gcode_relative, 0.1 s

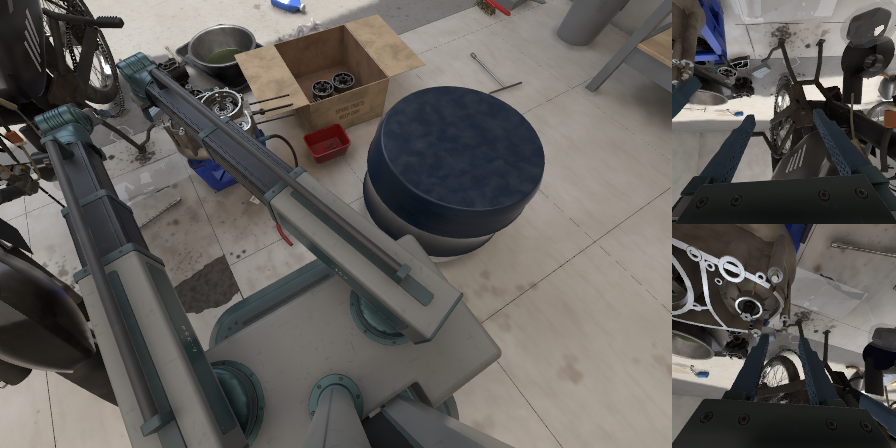R 896 94 345, 50 17 -85, -31 95 0, 40. L 877 248 407, 81 7 -59, -9 100 0, 80. Camera 15 -31 989, 38 -22 -90, -51 -86 0

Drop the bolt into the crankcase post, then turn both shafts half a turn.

T1 G91 G1 X0.3 Y0.1 Z0.0 A0.0 B0.0 C0.0 S44.2
